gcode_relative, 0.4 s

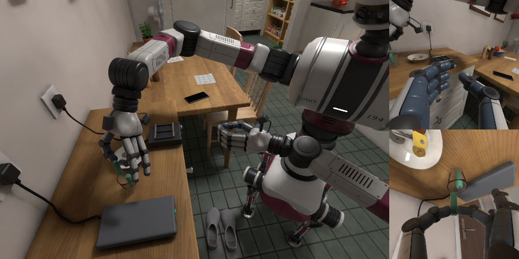R 723 -435 112, 55 10 -83, -18 98 0, 8, tips 0 -14 129, 23 78 145, 0 12 130, -23 79 145. L 429 -276 90, 9 -99 -7, -100 -9 0, 15, tips 0 18 145, 23 -15 146, 0 -15 146, -23 -16 147. Camera 840 -78 502, -58 -46 -67, -58 81 -4

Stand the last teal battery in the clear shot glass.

T1 G91 G1 X0.1 Y-2.5 Z-7.1 A-0.1 B0.7 C-0.5 S0.0
T1 M100 (thumb) 0.0 -1.1 0.8
T1 M100 (index) 0.0 6.2 -3.5
T1 M100 (middle) 0.0 2.1 1.2
T1 M100 (ring) 0.0 6.5 -3.3
T2 G91 G1 X0.0 Y0.1 Z0.0
